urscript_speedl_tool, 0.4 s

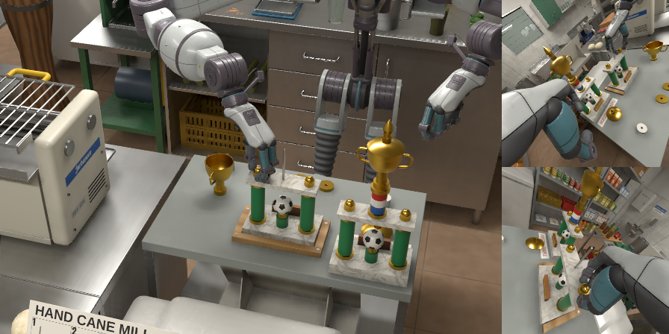R 22 1079 1492, -1 100 -1, 54 0 -84, 25, tips 22 35 153, 34 81 154, 9 81 155. L 462 989 1510, 1 100 0, 72 -1 69, 29, tips 24 -24 133, 24 -92 135, 9 -54 93. Base. Camera 1273, 0 58 81, 100 0 0

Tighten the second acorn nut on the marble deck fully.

speedl(in_tool([0.002, -0.001, 0.000, 0.00, 0.00, -0.02]), a=5) # right
rq_move(222) # right
set_thumb([0.001, 0.017, 0.000]) # right
set_index([-0.003, 0.001, 0.000]) # right
set_middle([0.000, -0.021, 0.000]) # right
speedl(in_tool([0.000, 0.000, 0.000, 0.00, 0.00, 0.00]), a=5) # left
rq_move(191) # left
set_thumb([0.000, 0.000, 0.000]) # left
set_index([0.000, 0.000, 0.000]) # left
set_middle([0.000, 0.000, 0.000]) # left
set_base([0.000, 0.000, 0.000])
